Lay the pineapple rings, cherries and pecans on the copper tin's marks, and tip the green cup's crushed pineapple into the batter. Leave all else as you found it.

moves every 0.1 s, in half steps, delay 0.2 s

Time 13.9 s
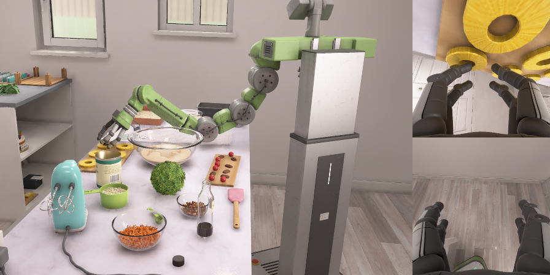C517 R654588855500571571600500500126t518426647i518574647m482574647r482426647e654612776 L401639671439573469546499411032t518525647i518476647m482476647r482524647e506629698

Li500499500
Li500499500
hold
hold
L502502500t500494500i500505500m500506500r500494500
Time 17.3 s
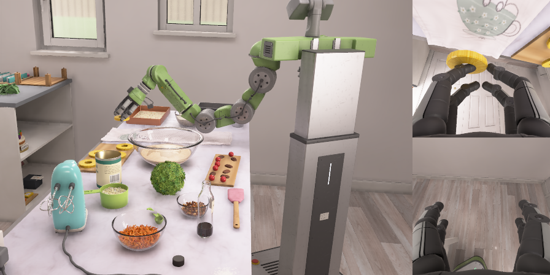C517 R654588855500571571600500500126t518426647i518574647m482574647r482426647e654612776 L408621728434574486519499402017t518516647i518483647m482490645r482510645e507624722

L518496636500520500500
L518498636502520500500
L518500636502520500500
L518502634500520500500
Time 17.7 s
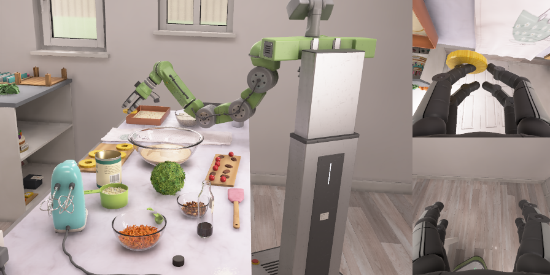C517 R654588855500571571600500500126t518426647i518574647m482574647r482426647e654612776 L411620757432574496505499400017t518516647i518483647m482490645r482510645e508621734

L520504634502520500500
L520506634502518500500
L518510634502516500500
L518510634502516500500
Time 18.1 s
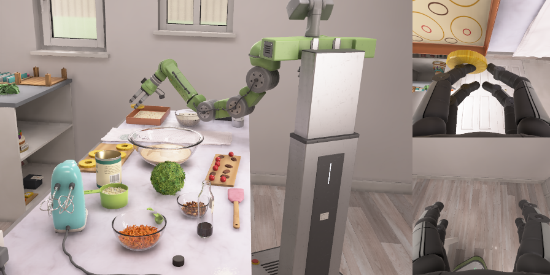C517 R654588855500571571600500500126t518426647i518574647m482574647r482426647e654612776 L415622786433574505492499400017t518516647i518483647m482490645r482510645e510616746

L516510625502516502500
L515508611502514502500
L512506582502510500500
L508502551502506500500
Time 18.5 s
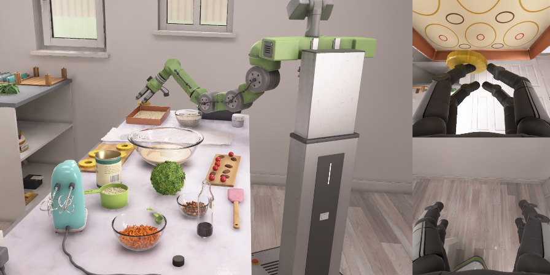C517 R654588855500571571600500500126t518426647i518574647m482574647r482426647e654612776 L419624814433573512481499402017t518516647i518483647m482490645r482510645e511608758

L504500521
L501498504
hold
hold
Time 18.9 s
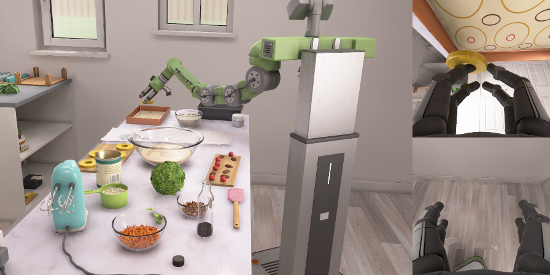C517 R654588855500571571600500500126t518426647i518574647m482574647r482426647e654612776 L420625824434573515478499403017t518516647i518483647m482490645r482510645e512604761

hold
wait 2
L501498496
hold
hold
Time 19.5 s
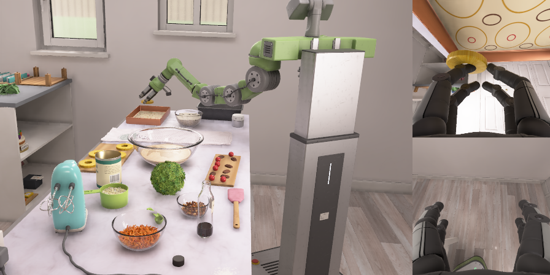C517 R654588855500571571600500500126t518426647i518574647m482574647r482426647e654612776 L420625824434573515477500403017t518516647i518483647m482490645r482510645e511604761

hold
L498504498
L496512499
L492524498
L492534498
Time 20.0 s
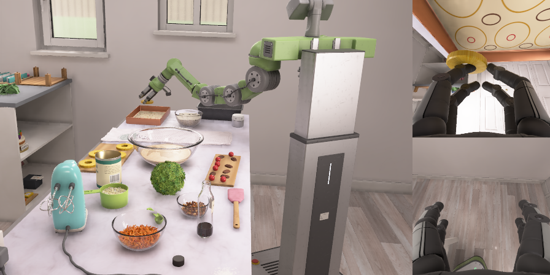C517 R654588855500571571600500500126t518426647i518574647m482574647r482426647e654612776 L419626824434573515477500403017t518516647i518483647m482490645r482510645e511604760

L494542499
L498542500
L500536498
L502528498
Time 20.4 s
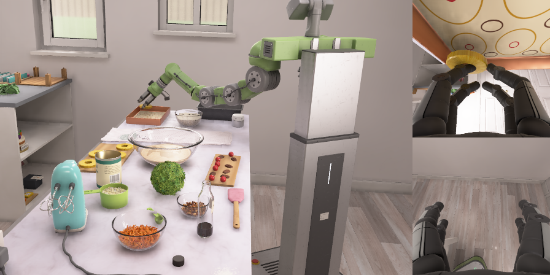C517 R654588855500571571600500500126t518426647i518574647m482574647r482426647e654612776 L418634824434573515477500403017t518516647i518483647m482490645r482510645e511606760

L502516498
L503508496
L503502496
hold
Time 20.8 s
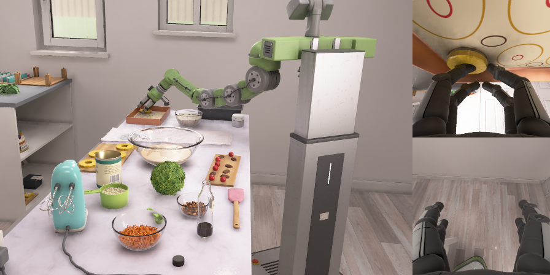C517 R654588855500571571600500500126t518426647i518574647m482574647r482426647e654612776 L417639824434573515477500403017t518516647i518483647m482490645r482510645e512608759

L502498498
hold
L502498498500498500500t500497499i500504498
Lt500499500i500501500
L502500498t500501500i500499500m500499500r500501500
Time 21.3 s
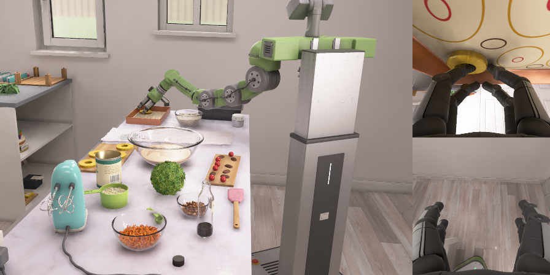C517 R654588855500571571600500500126t518426647i518574647m482574647r482426647e654612776 L418640824434573515478500402017t518516647i518483647m482490645r482510645e512608759

Lt500502500i500499500m500498500r500502500
Lt500502500i500498500m500497500r500503500
Lt500503500i500497500m500497500r500503500
Lt500505500i500495500m500492501r500508501
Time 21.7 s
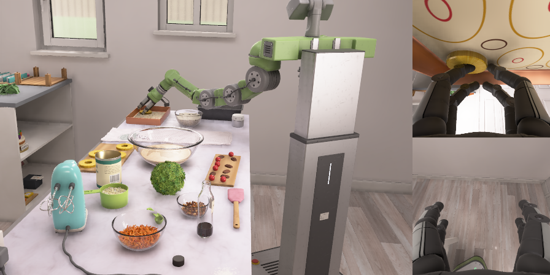C517 R654588855500571571600500500126t518426647i518574647m482574647r482426647e654612776 L418640824434573515478500402021t518518647i518482647m482489645r482511645e512608760

L502490498t500506499i500493499m500489501r500511501
L501480496m500490501r500510501
L502462492i500498500
L502448482500498500500m500497501r500503501
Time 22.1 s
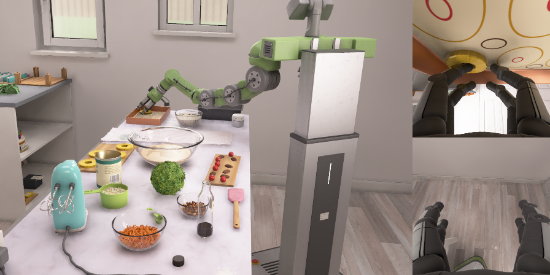C517 R654588855500571571600500500126t518426647i518574647m482574647r482426647e654612776 L418639824434573515478500402033t518524647i518476646m482479646r482521646e512607760

L502442458500496498500
L499446431499492496500
L499458402498488491500m500499500r500501500
L499470382498484491500
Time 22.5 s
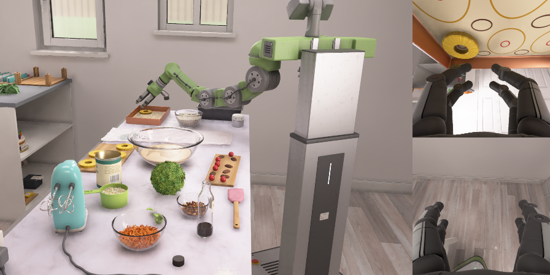C517 R654588855500571571600500500126t518426647i518574647m482574647r482426647e654612776 L417628816434574513481500402034t518525646i518475647m482476647r482524647e511608757

L499480371498482491500
L499484371498482489500
L499484369498480489500
L499486369498480489500
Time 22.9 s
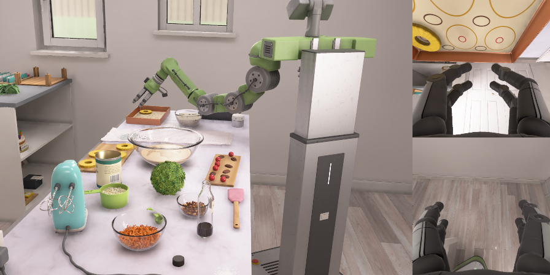C517 R654588855500571571600500500126t518426647i518574647m482574647r482426647e654612776 L417623790438578505492500400033t518525646i518475647m482475647r482525647e508613747

L499488369500478490500
L500490367500478490500
L500494367500478490500
L500496367500476490500
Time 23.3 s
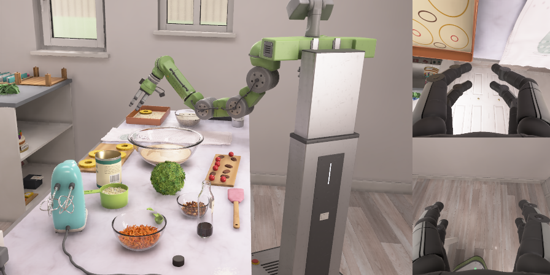C517 R654588855500571571600500500126t518426647i518574647m482574647r482426647e654612776 L416621763443582497507500400033t518525646i518475647m482475647r482525647e506615736

L500498367500476490500
L500500367500476490500
L500502367500476490500
L499504369502476490500
